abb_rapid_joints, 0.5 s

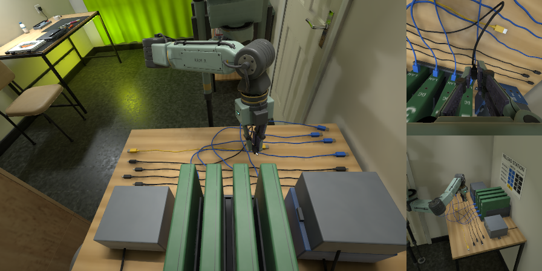R joints 63 106 -74 111 105 -91 40, 698 -26 138, 16 3 -99, -19 98 0, 12. Torso joints 588. Camera 1054 -142 592, -67 -5 -74, 5 99 -11
MoveAbsJ [63.0,106.4,-74.3,110.6,104.9,-91.1,40.0], vmax, fine, tool0;
g_MoveTo 12.0;
Set_torso [587.7];

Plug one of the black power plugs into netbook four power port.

MoveAbsJ [75.0,104.4,-75.5,104.6,102.2,-92.6,35.8], vmax, fine, tool0;
g_MoveTo 0.0;
Set_torso [588.6];
